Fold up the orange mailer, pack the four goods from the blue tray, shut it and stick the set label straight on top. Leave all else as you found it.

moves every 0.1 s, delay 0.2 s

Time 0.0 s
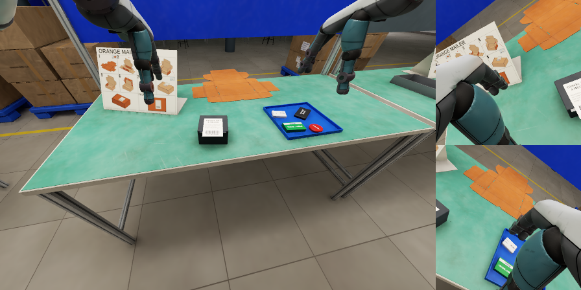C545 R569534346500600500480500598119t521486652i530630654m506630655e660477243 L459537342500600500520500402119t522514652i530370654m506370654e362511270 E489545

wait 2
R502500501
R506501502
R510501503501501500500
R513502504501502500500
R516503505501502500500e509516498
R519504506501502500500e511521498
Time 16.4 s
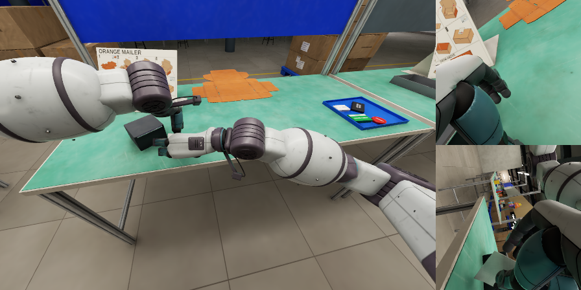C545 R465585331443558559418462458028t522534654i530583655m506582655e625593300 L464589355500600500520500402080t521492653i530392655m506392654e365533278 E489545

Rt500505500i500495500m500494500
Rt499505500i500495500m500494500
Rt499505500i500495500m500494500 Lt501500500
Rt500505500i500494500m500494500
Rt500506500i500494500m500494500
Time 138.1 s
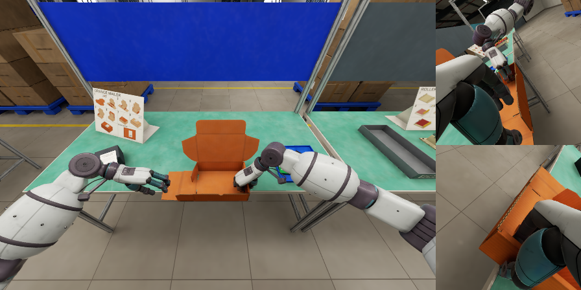C545 R536665337513599507402514487003t522545653i528569654m506567653e642603272 L439641322538593504408538491045t521475653i530410655m506409654e359620218 E500545

Rt498500500i496501500
Rt499500500m500501500
Ri499501500m500501500
Rt500499499i499503500m500503500
Rt500495499i500507500m500509500
Rt500490499i502513500m500512501
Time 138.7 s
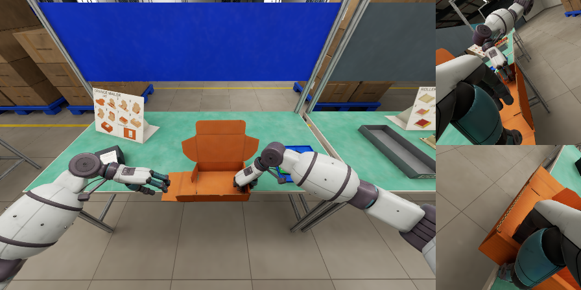C545 R536665337513599507402514487008t521542654i526571654m506569653e642603272 L439641322538593504408538491045t521475653i530410655m506409654e359620218 E500545

Rt500488500i503515500m500513501
Rt500489501i503518500m500512501
Rt500490500i503520499m500512500
Rt500490500i504522499m500512500
Rt500490500i504521499m500511500
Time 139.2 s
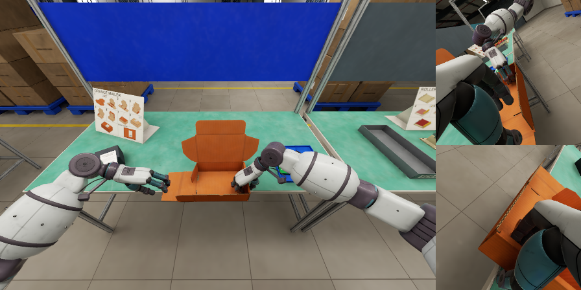C545 R536665337513599507402514487037t521529653i529587653m506586654e642602272 L439641322538593504408538491045t521475653i530410655m506409654e359620218 E500545

Ri503516500
Ri501510500
Ri499504501
Ri499500501m500502500
R500500500500501500500i498498501
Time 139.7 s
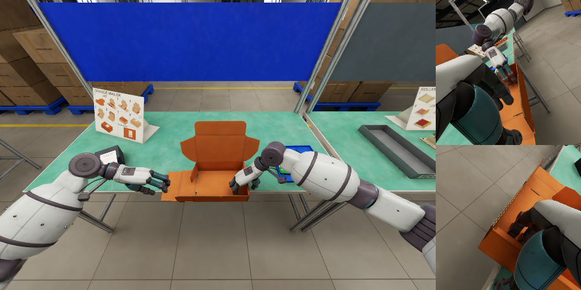C545 R536665337513599507402514487065t521518653i533609653m506597654e642602272 L439641322538593504408538491045t521475653i530410655m506409654e359620218 E500545

R501487501500505502500i498496501
R503470503500510505500i498495501
R503458503500509506500i499492501
R501456502500505506500i499493500m500499500
R489462507498503505500 L500500500
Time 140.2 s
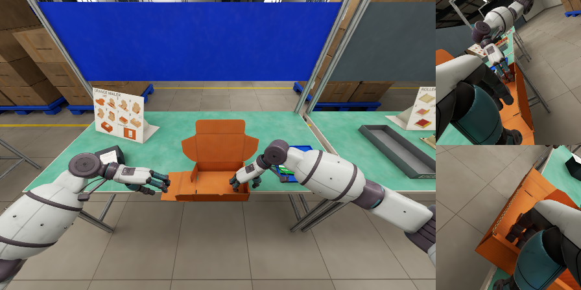C545 R536657337509599506400509496064t521518653i530605654m506599654e646599269 L439641322538592504408538491045t521475653i530410655m506409654e359620218 E500545

R476472515497503505500e487500521
R467493518496503504500i500499500
R467511518497502503500
R475531510498501502500
R486540504
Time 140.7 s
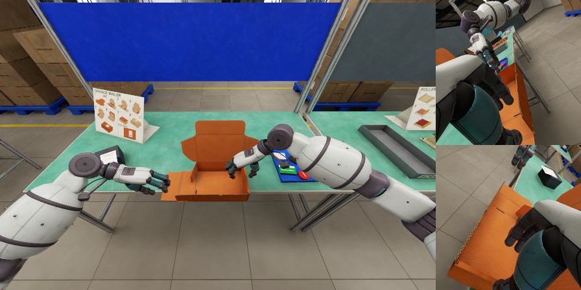C545 R526644343500600501400500502060t521518653i530599654m506598654e638601278 L439641322538593504408538491045t521475653i530410655m506409654e359620218 E500545

R493541500
R497537499
R498531499
R500526500
R500515500
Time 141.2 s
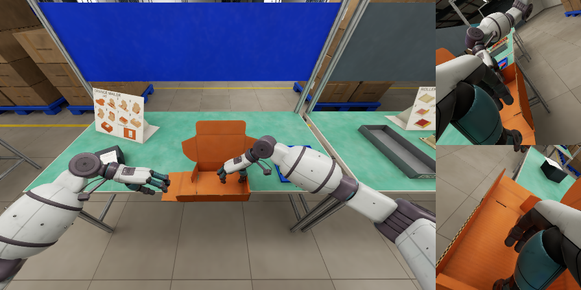C545 R519663345499600500400499502060t521518653i530598654m506598654e632610277 L439641322538593504408538491045t521475653i530410655m506409654e359620218 E500545

R501509499
hold
hold
hold
Ri501500501
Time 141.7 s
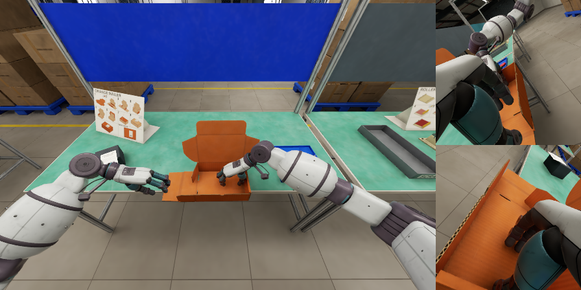C545 R519666346500600500400500503060t522517653i529598654m506598654e632611277 L439641322538593504408538491045t521475653i530410655m506409654e359620219 E500545

hold
Rm500501501 L500499502
hold
Ri501501500
Rt499501501
hold
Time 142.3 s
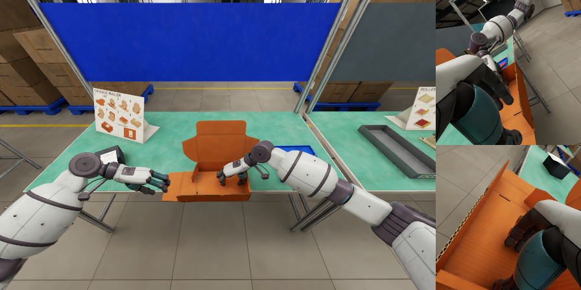C545 R519666346499600500400499503060t522517653i530598655m506598655e632611277 L439641322538593504408538491045t521475653i530410655m506409654e359620219 E500545

R501510499m499500500 L499508496
R501511499t498501500 L496526484501500498500
R501512499i500501500 L497540475501500497500
L501543473500500496500
L512534480
L528520491
